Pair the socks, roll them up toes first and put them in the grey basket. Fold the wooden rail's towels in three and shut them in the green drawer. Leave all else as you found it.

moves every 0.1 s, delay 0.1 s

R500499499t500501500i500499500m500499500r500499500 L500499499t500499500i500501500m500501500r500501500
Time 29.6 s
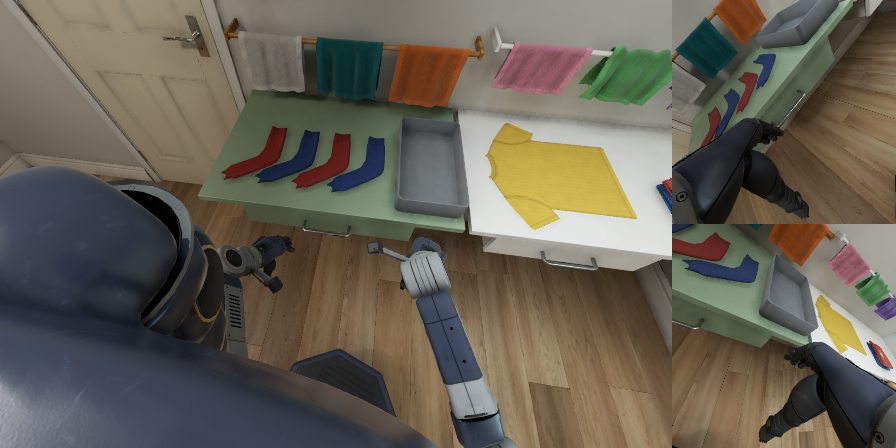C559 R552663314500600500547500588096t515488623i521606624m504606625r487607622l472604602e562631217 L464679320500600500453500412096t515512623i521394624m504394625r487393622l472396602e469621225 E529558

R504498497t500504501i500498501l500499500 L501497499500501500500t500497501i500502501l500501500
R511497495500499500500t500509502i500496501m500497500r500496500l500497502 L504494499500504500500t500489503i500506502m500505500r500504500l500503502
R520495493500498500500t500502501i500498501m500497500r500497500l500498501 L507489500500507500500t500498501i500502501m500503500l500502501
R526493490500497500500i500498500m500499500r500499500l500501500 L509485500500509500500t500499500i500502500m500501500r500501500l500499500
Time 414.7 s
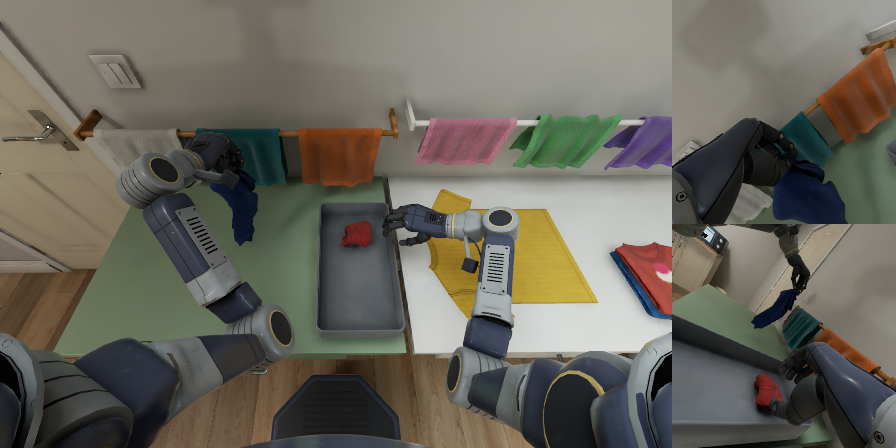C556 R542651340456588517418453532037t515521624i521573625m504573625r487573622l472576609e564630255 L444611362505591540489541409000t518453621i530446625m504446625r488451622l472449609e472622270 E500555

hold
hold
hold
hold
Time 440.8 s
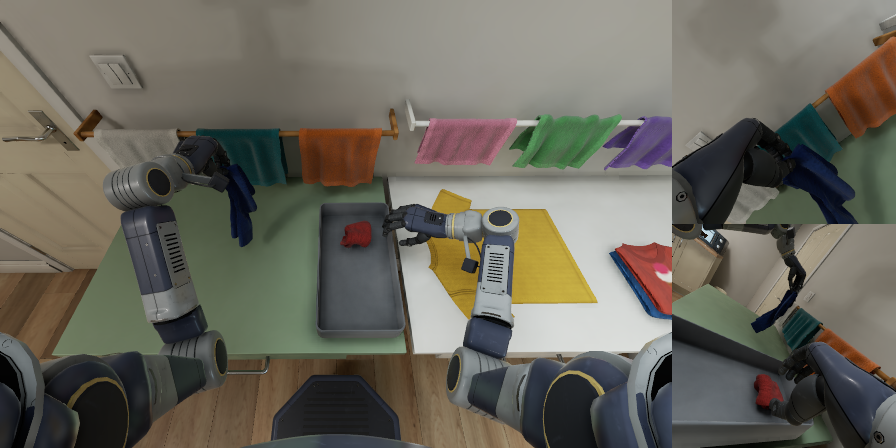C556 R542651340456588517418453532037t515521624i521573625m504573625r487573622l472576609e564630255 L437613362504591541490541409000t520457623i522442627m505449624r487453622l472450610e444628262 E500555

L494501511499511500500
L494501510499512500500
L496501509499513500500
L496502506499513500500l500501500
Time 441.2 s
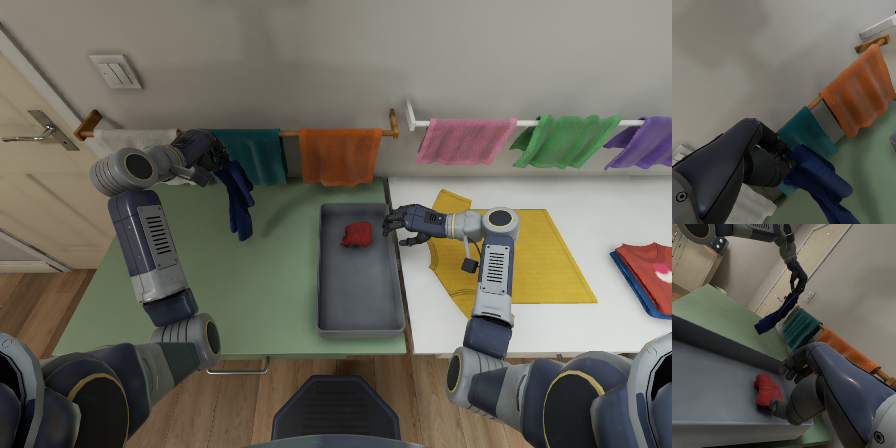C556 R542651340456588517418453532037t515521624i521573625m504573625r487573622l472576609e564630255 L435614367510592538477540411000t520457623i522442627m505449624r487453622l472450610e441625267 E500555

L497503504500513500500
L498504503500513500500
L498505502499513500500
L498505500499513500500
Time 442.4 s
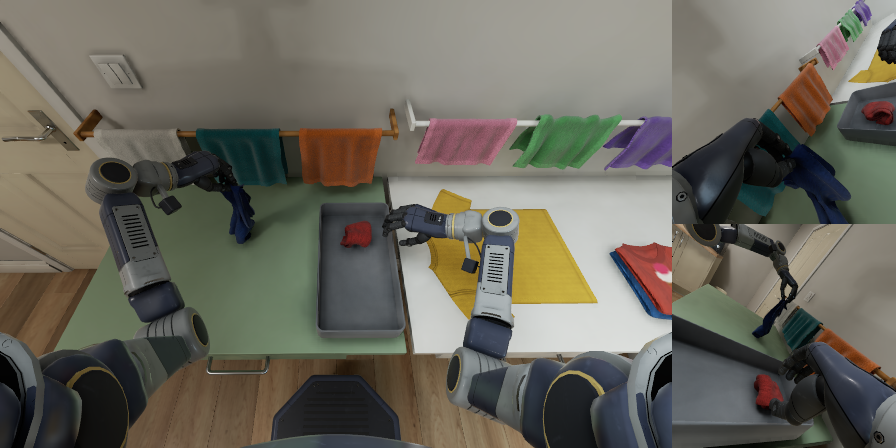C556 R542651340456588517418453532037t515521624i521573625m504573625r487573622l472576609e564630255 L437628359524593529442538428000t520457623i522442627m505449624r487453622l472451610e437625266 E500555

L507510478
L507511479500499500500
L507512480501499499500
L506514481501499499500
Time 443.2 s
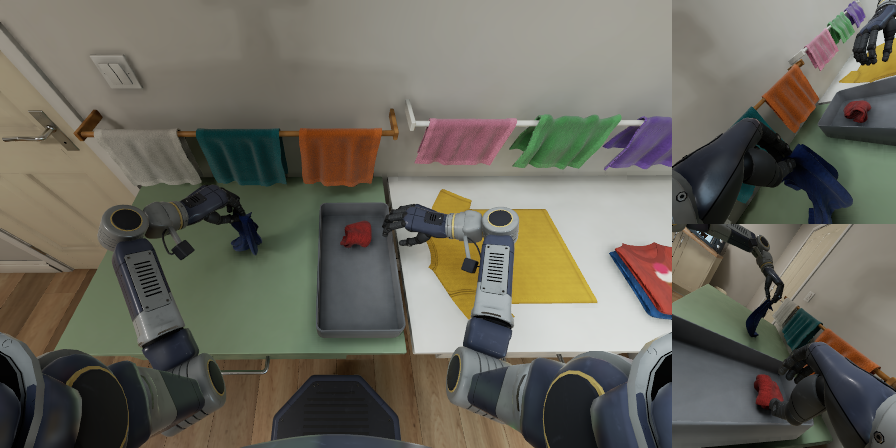C556 R542651340456588517418453532037t515521624i521573625m504573625r487573622l472576609e564630255 L442637345524592531444540427000t520457623i522442627m505449624r487453622l472451610e445631251 E500555

L500499499
hold
L501502496
L504508489501499500500
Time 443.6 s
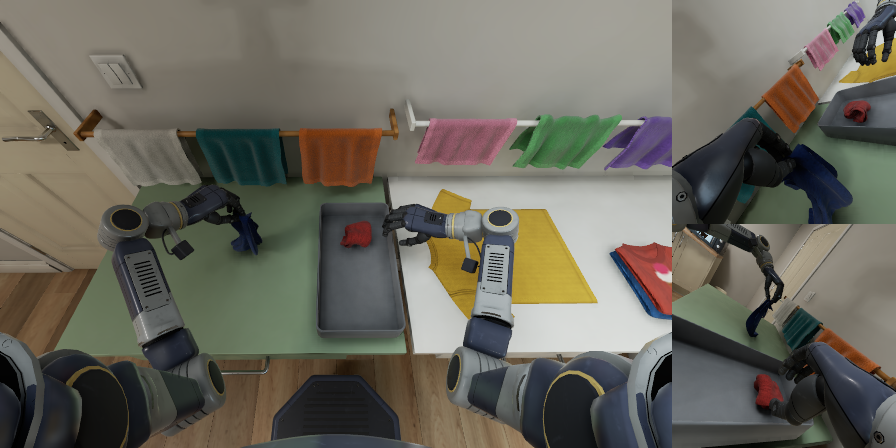C556 R542651340456588517418453532037t515521624i521573625m504573625r487573622l472576609e564630255 L442637345525592531444539427000t520457623i522442627m505449624r487453622l472451610e445631250 E500555

L505513483
L506516481501499499500
L505517481501498499500
L504517482501498499500
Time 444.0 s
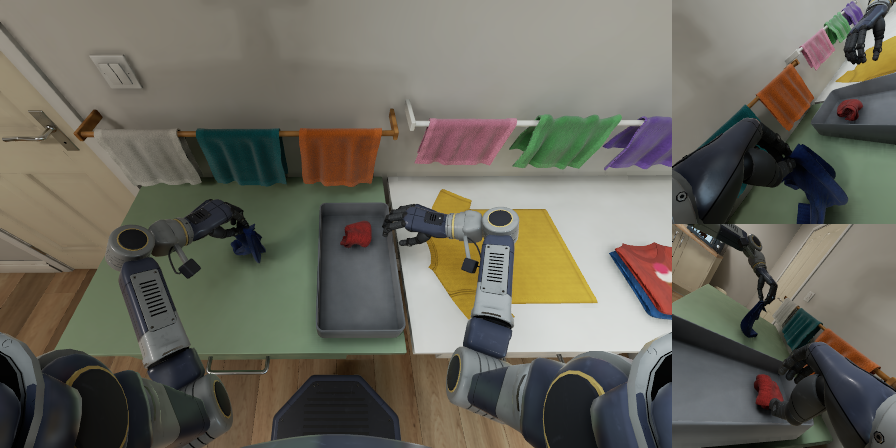C556 R542651340456588517418453532037t515521624i521573625m504573625r487573622l472576609e564630255 L444643339525591533446541427000t520457623i522442627m505449624r487453622l472451610e449632243 E500555

L504516482501499499500
L503517482501499499500
L502517482501499499500
L501516482502499499500
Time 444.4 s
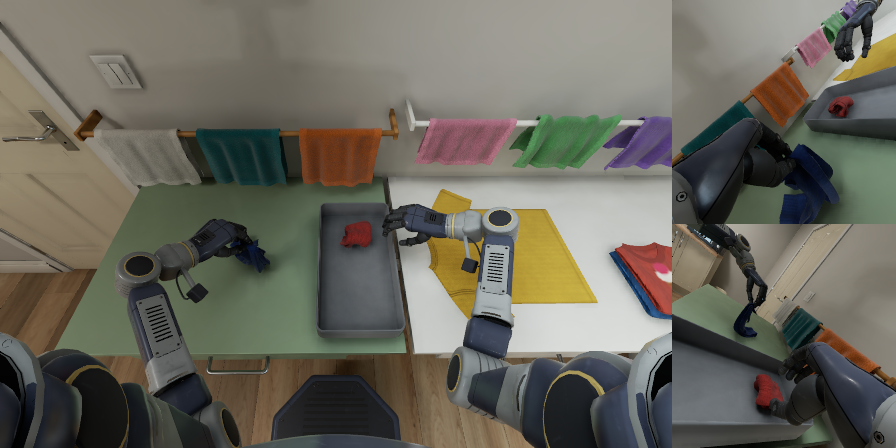C556 R542651340456588517418453532037t515521624i521573625m504573625r487573622l472576609e564630255 L446652330525590535448543426000t520457623i522442627m505449624r487453622l472451610e456632232 E500555

L500516482502498499500
L498516482502498498500
L496516482503498498500
L494517482503498498500
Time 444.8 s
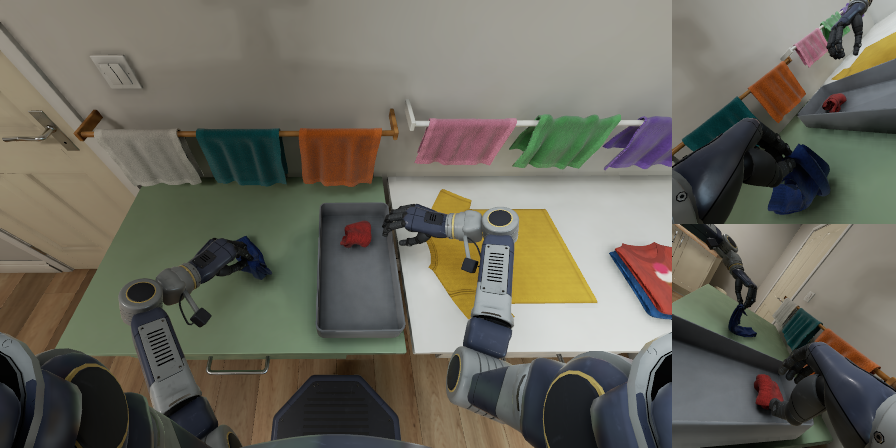C556 R542651340456588517418453532037t515521624i521573625m504573625r487573622l472576609e564630255 L445659323526588539452547426000t520457623i522442627m505449624r487453622l472451610e461631224 E500555

L493517482503498498500
L493517482503498498500
L492516482503498498500
L491516482503498498500
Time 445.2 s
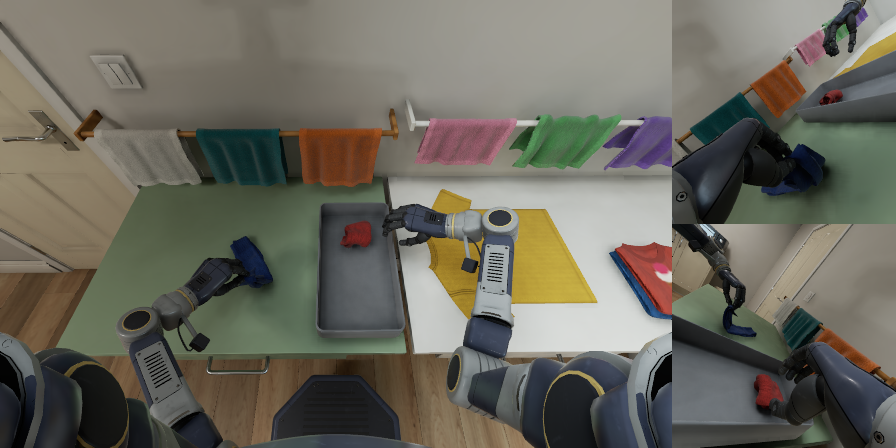C556 R542651340456588517418453532037t515521624i521573625m504573625r487573622l472576609e564630256 L442666316528586544455552427000t520457623i522442627m505449624r487453622l472451610e464630221 E500555

L491516482503499498500
L491514482503499498500
L491514482504499498500
L490514482504499498500
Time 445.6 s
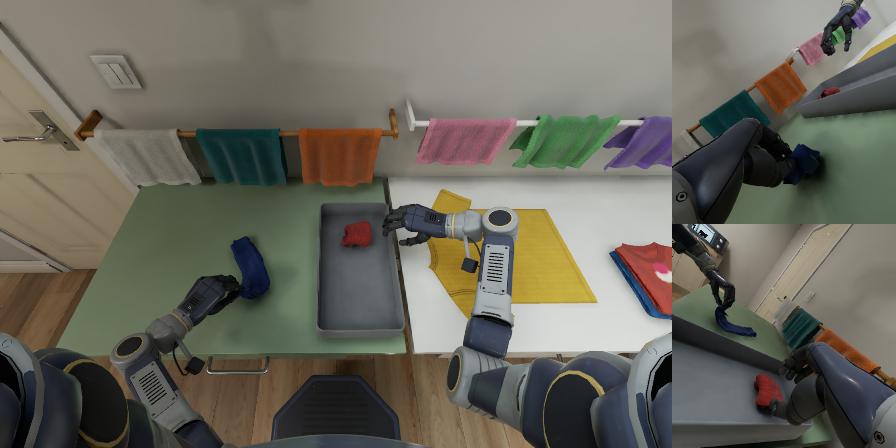C556 R542651340456588517418453532037t515521624i521573625m504573625r487573622l472576609e564630256 L438672309529582549458557429000t520456623i522442627m505449624r487453622l472451610e467629220 E500555

L489513482504500498500
L489512483503500498500
L490510486503499498500
L493508488502500498500
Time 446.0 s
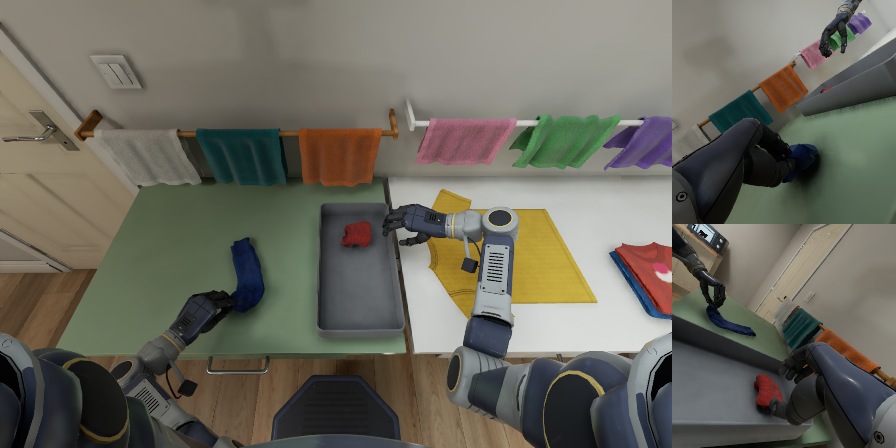C556 R542651340456588517418453532037t515521624i521573625m504573625r487573622l472576609e564630256 L433678301531578554461563432000t520456623i522442627m505449624r487453622l472451610e466630224 E500555

L495505492501500499500
L497502496
L500500498500500500500
hold
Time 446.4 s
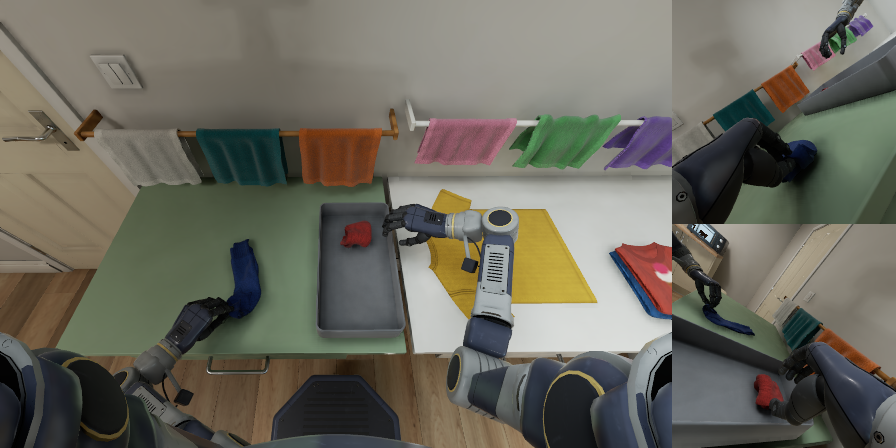C556 R542651340456588517418453532037t515521624i521573625m504573625r487573622l472576609e564630256 L432680299532577555462564433000t520456623i522442627m505449624r487453622l472451610e466630225 E500555

hold
L500502500
L501503501t498478490
L501503502t498479490i497520492
L502503501498500501500t498480491m500504498
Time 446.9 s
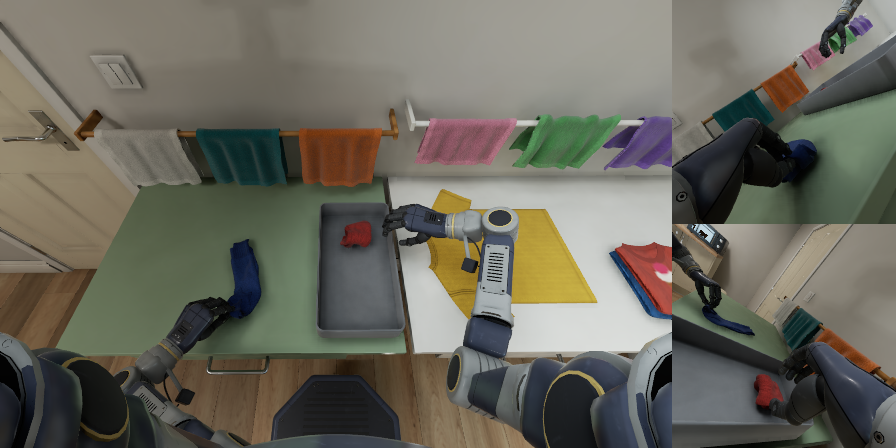C556 R542651340456588517418453532037t515521624i521573625m504573625r487573622l472576609e564630256 L433681299532577555462564433000t520456623i522442627m505449624r487453622l472451610e465630225 E500555

L502502500494500504500t498486494i499516494m499502499r500498500l500497500
L503500500491500506500t497498499i502509497m499497500r500493500l500494500
L503499500490500506500t496509501i503499498m500492501r500487501l500489500
L503499499489500507500t495508501i502501498m500494501r500492500l500492500
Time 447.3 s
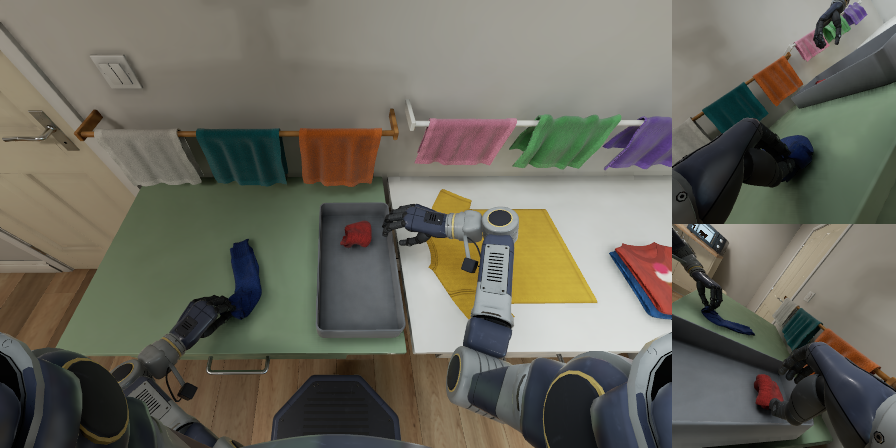C556 R542651340456588517418453532037t515521624i521573625m504573625r487573622l472576609e564630256 L433682300527584547458554427000t519458623i520442627m504447624r487448622l472447610e467630223 E500555

L502499499489500507500t496512501i502495499m500490501r500492500l500493500
L502500500490500506500t499507500i501495500m500495500l500495500
L502500500491500505500t500506500i500494500m500495500r500494500l500493500
L501501499493501504500i499496500m500497500r500496500
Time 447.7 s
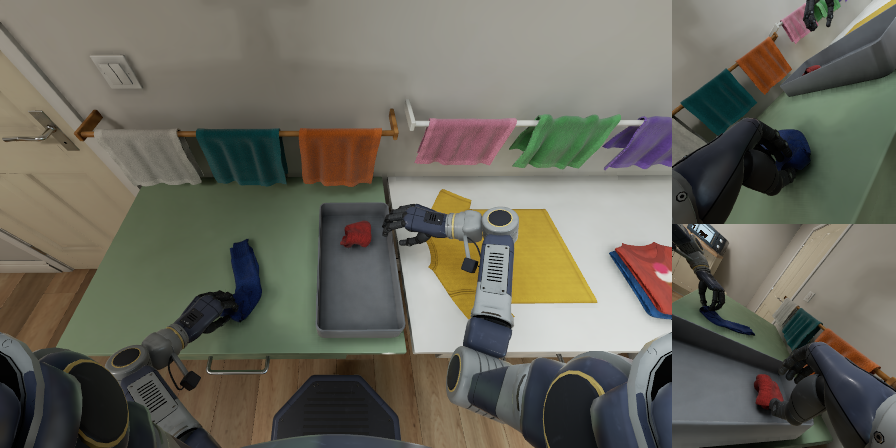C556 R542651340456588517418453532037t515521624i521573625m504573625r487573622l472576609e564630256 L434682299518594531454535419017t514470624i522438625m504437625r487438622l472436610e468628219 E500555

L500503498500501500500t501503500i499496500m500497500r500496500l500495500
L499504498507500496500t500501500i500499500m500499500r500499500l500499500
L499503498510499494500
L499502499511500494500t500497500i500503500m500503500r500503500l500503500
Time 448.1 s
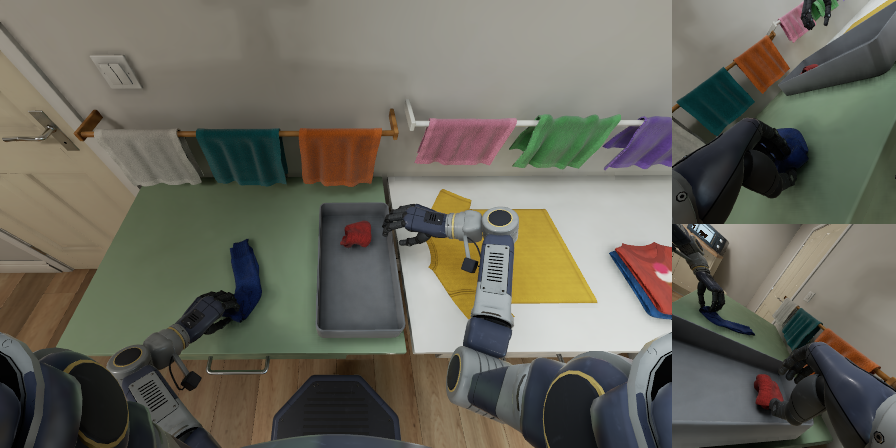C556 R542651340456588517418453532037t515521624i521573625m504573625r487573622l472576609e564630256 L434684299521591536455542421022t515472624i521435625m504435625r487435622l472433610e468629220 E500555

L500501500510500495500t501495499i500501500m500501500r500505500l500505500
L501501501509500495500t500497500i500502500m500503500r500503500
L501501502509500494500t500497500m500501500r500504500l500504500
L501501502509500494500t501490498i500505499m500503499
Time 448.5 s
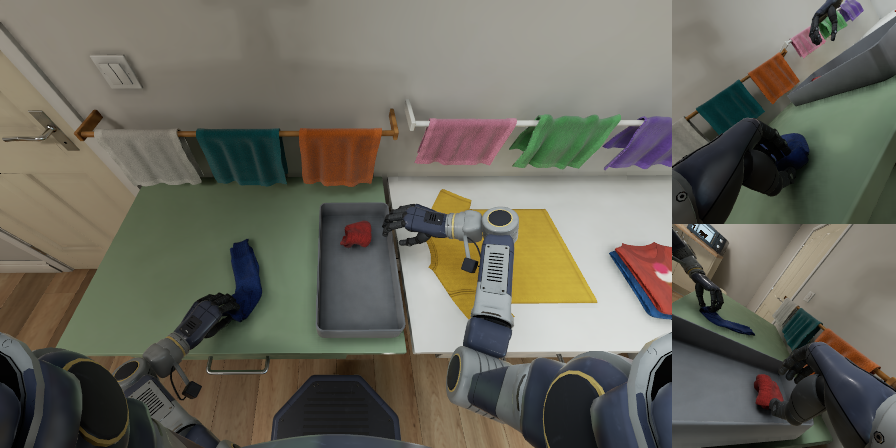C556 R542651340456588517418453532037t515521624i521573625m504573625r487573622l472576609e564630256 L435684300529582549459557429015t515468624i521437625m504438625r487439622l472438610e466630223 E500555

L501501501508500495500t502481494i499510497m500505498r500503500l500503500
L501501500507500496500t502481493i499511497m500506498r500503500
L501500500506500497500m500505498l501502500
L501500500505500497500t502486494i500509497m500505498r500502500l501502500
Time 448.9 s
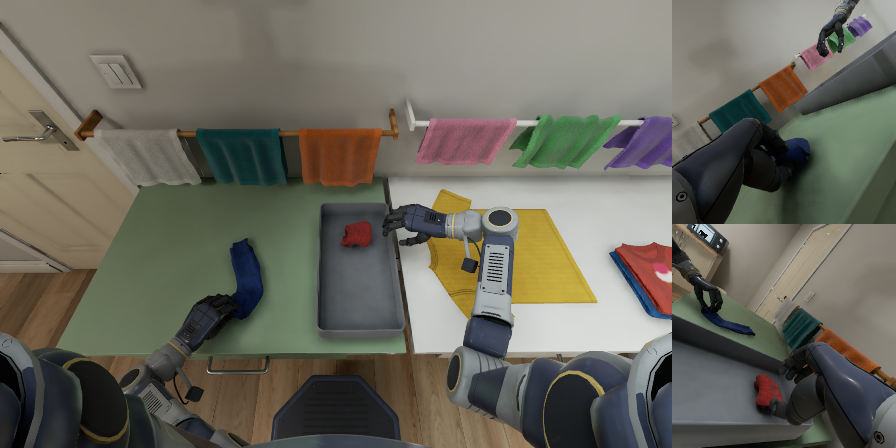C556 R542651340456588517418453532037t515521624i521573625m504573625r487573622l472576609e564630256 L435684301533575557463566435003t516459622i520441624m504441624r487442622l472441610e465630225 E500555

L500500500504500498500i500510497m501505499r500502500
L500500500503500499500
L501500499502500499500t502485494m501505499l500501500
Li499511496m500506498r500501500l500502500
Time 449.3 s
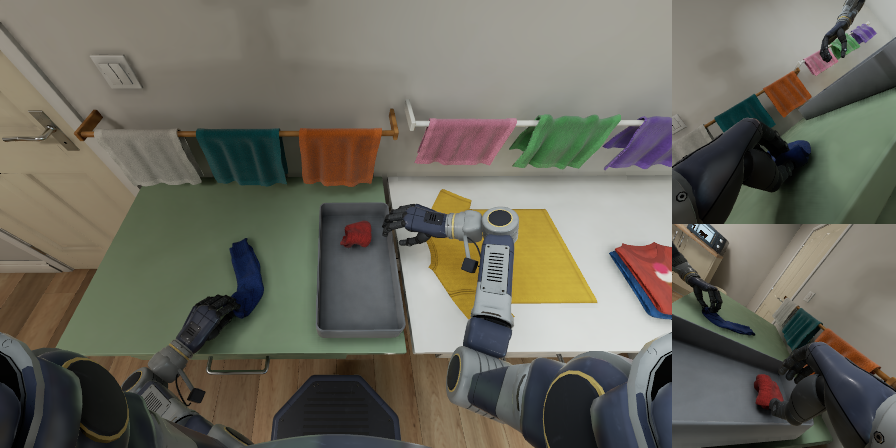C556 R542651340456588517418453532037t515521624i521573625m504573625r487573622l472576609e564630256 L435684302535571561465571439003t516459622i521441625m504441625r487445622l473442610e464631227 E500555

Lr500502500
Lt501484494
hold
Li500512496m500506498
Ll500501500
Lt502483493
Lm501507497r500501500
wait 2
L500498500497500501500l500501500
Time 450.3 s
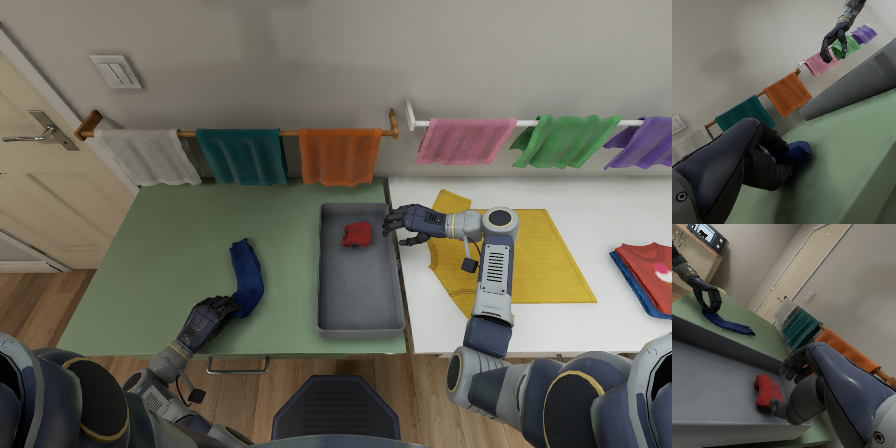C556 R542651340456588517418453532037t515521624i521573625m504573625r487573622l472576609e564630256 L436684301535570562465571439002t516459623i521441625m504443625r487447622l473445610e464631227 E500555

L501496501494500503500i499513496
L502494503492500505500
L503492504490500506500
L504490505488500507500t501481492r500501500
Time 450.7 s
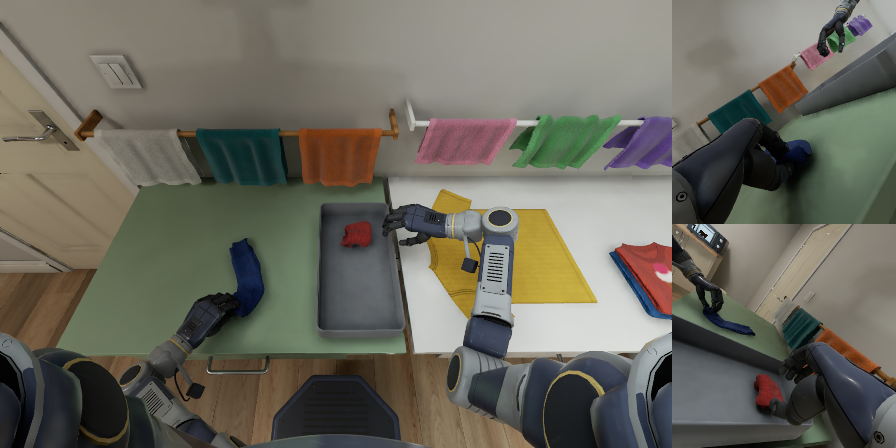C556 R542651340456588517418453532037t515521624i521573625m504573625r487573622l472576609e564630256 L436682303531580552460561431002t516460623i521442625m504443625r487447622l473446610e466630223 E500555

L504489506488500507500
L504489506488500507500m500507497
L504489507487500508500l500501500
L505488508487500508500
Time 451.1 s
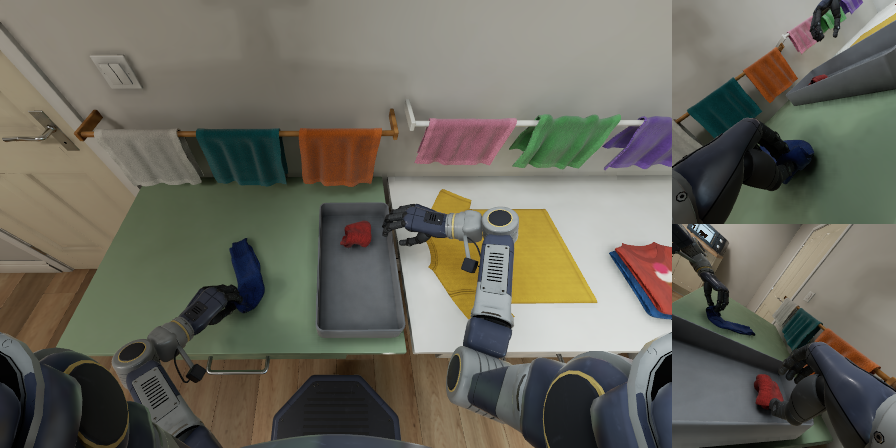C556 R542651340456588517418453532037t515521624i521573625m504573625r487573622l472576609e564630256 L438678305521591535454541421002t516460623i521442625m504444625r487448622l473446610e467628218 E500555

L505487509488499507500i500513495
L506486510488499507500t502480492
L507485512487499507500
L506487512487498507500
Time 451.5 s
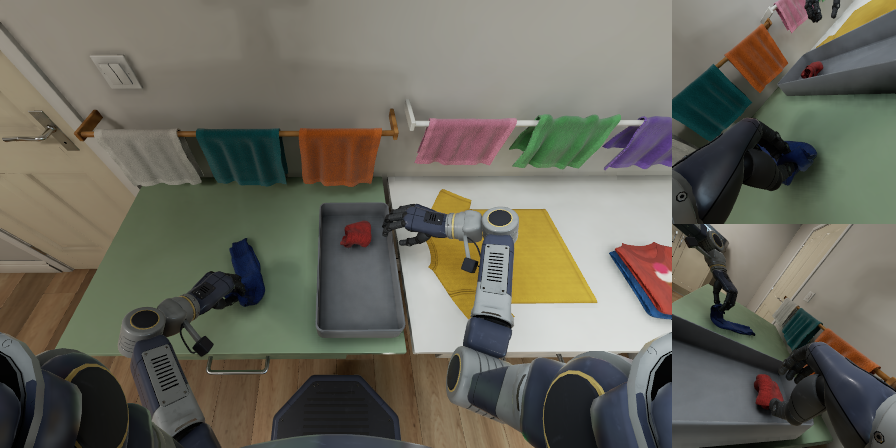C556 R542651340456588517418453532037t515521624i521573625m504573625r487573622l472576609e564630256 L440672309510598517452519415002t516461624i522443625m504444625r487448622l473447610e464629219 E500555

L505489511487498507500r500501500
L504492508487498507500
L503496506488497507500
L502499505488496506500
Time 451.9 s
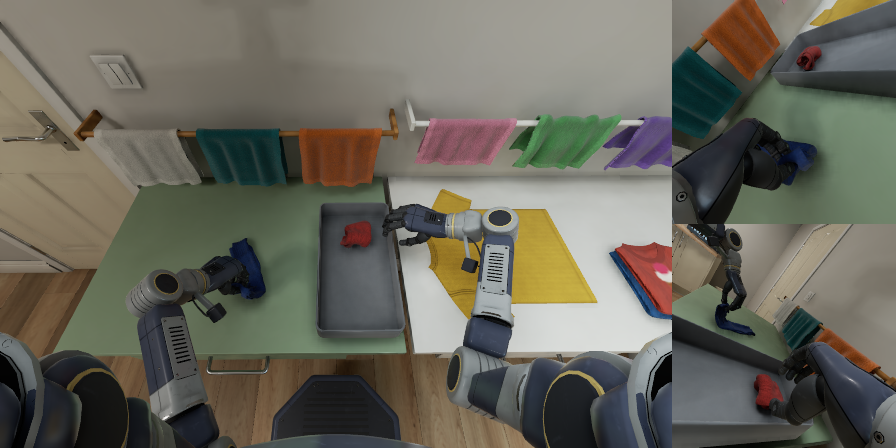C556 R542651340456588517418453532037t515521624i521573625m504573625r487573622l472576609e564630255 L441669313499600497454497411002t516461624i522443625m504444625r487449622l473447610e458631224 E500555

L502500504487495506500
L501502503487494506500
L501503503488494506500
L500503502488494506500
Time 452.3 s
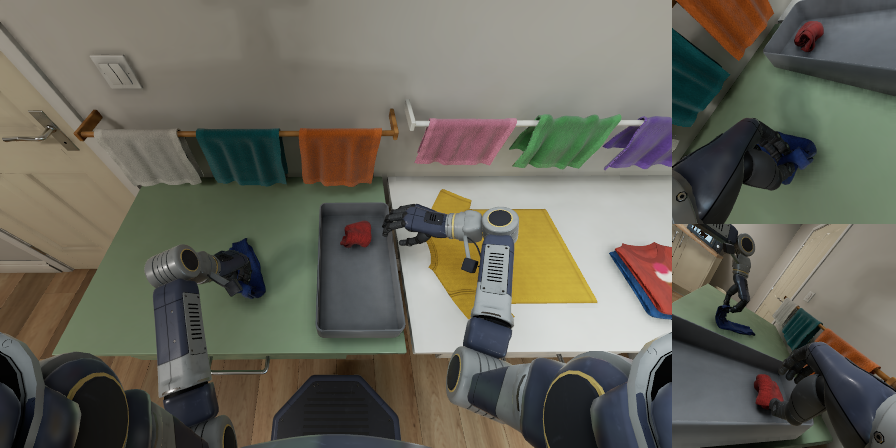C556 R542651340456588517418453532037t515521624i521573625m504573625r487573622l472576609e564630255 L441670314491597477463476410002t516461624i522444625m504444625r487449622l473447610e454632232 E500555

L500503501488494505500
L500505501488493504500
L499507501487493504500
L499507502487494504500
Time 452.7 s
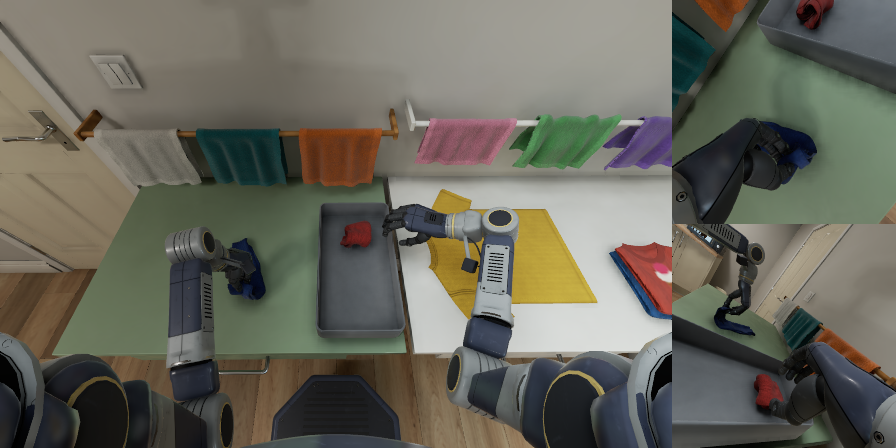C556 R542651340456588517418453532037t515521624i521573625m504573625r487573622l472576609e564630255 L441672314488591461473459413002t516461624i522444625m504444625r487449622l473447610e451632238 E500555

L500507503487494503500i498511496
L500507504487494503500
L501507506487494503500
L501507508487493503500m500506498e491494529
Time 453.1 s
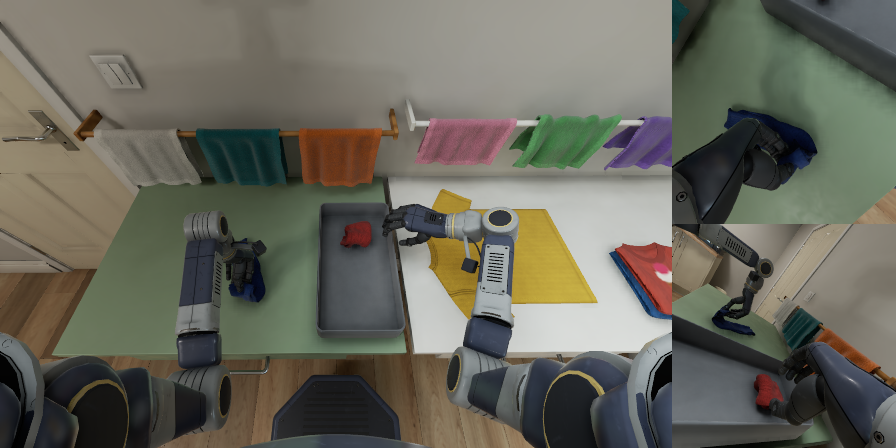C556 R542651340456588517418453532037t515521624i521573625m504573625r487573622l472576609e564630255 L441675315489580442484441421002t515461624i521444625m504444624r487449622l473447610e448631249 E500555

L500507508487493502500
L499507508488494502500
L500506508490494501500t503478491m501506498l500501500
L500505506492495501500i499512496
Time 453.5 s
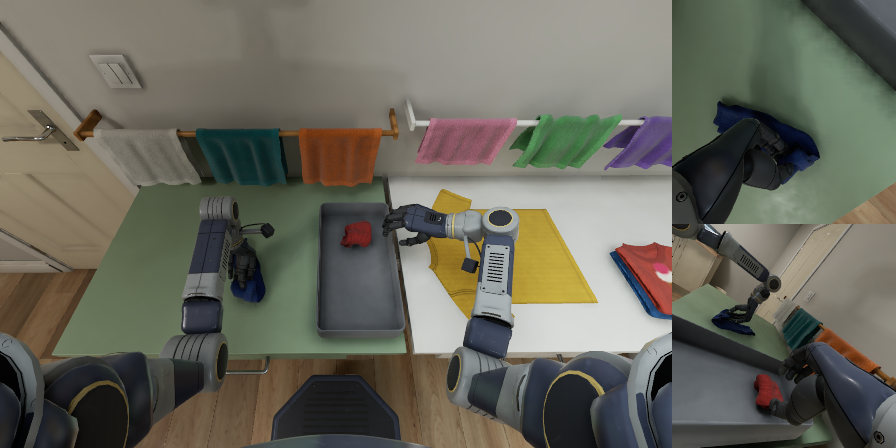C556 R542651340456588517418453532037t515521624i521573625m504573625r487573622l472576609e564630255 L441677318493567426493426433002t515461624i521444625m504445625r487449622l473447610e445628261 E500555

L500504504494497501500
L500502502497498500500m500507497r500501500
hold
Lt503478491
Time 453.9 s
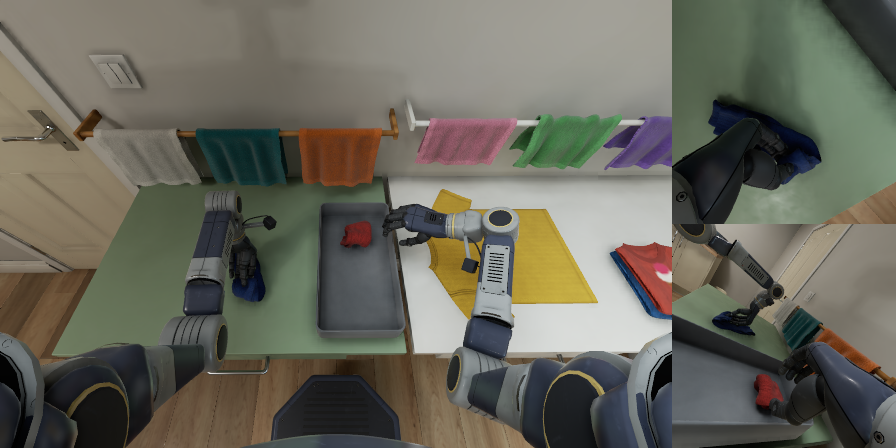C556 R542651339456588517418453532037t515521624i521573625m504573625r487573622l472576609e564630255 L441679320496561421497421439001t515461624i521444625m504445625r487450622l472448610e444625268 E500555

hold
hold
Ll500501500
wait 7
L500500499502500500500t503480492i500511496m501506498l500499500
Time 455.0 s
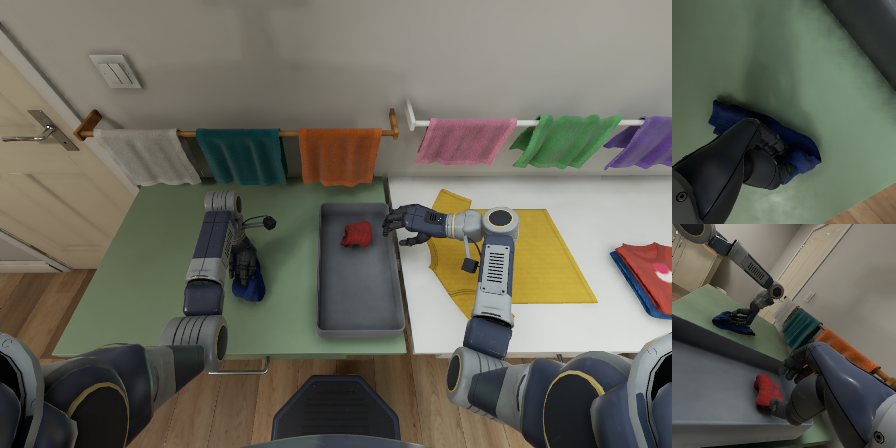C556 R542651340456588517418453532037t515521624i521573625m504573625r487573622l472576609e564630255 L441679320496561421497421439001t515461624i521444625m503445625r487450622l472449610e444625268 E500555

L500501499505500500500t502490497i500505498m501502499r500496500l500495500
L500502500508500500500t501500500i500500499m500499500r500493500l500491500
L500503500511500500500t500504500i500497500m500496500r500492500
L499502500512501499500t500504500i500497500m500496500r500494500l500494500
